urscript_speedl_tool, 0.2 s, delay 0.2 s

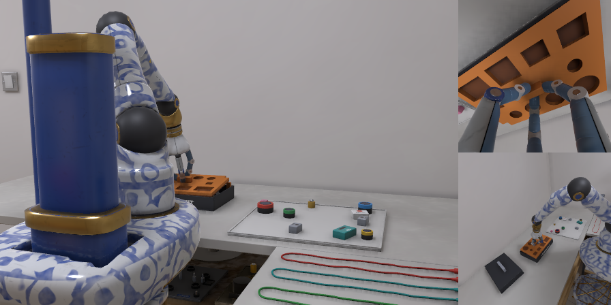R -155 318 1563, 14 96 22, -17 -20 97, 17, tips 0 -16 146, 19 11 145, -11 6 146. Base. Camera 401, 0 15 99, 100 1 0

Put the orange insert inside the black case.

speedl(in_tool([-0.007, -0.002, 0.024, 0.16, 0.12, 0.00]), a=5)
rq_move(251)
set_thumb([0.000, 0.000, 0.000])
set_index([0.000, 0.000, 0.000])
set_middle([0.000, 0.000, 0.000])
set_base([0.000, 0.000, 0.00])
